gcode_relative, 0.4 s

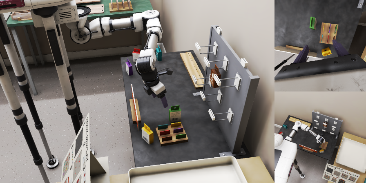R 528 -406 927, 29 4 -96, 26 -96 4, 80. Base. Camera 211 -1351 1769, 17 76 -62, 97 -26 -5

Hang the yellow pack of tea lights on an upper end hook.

G91 G1 X-55.3 Y-29.6 Z-58.9 A-1.5 B12.1 C5.0 S80.3
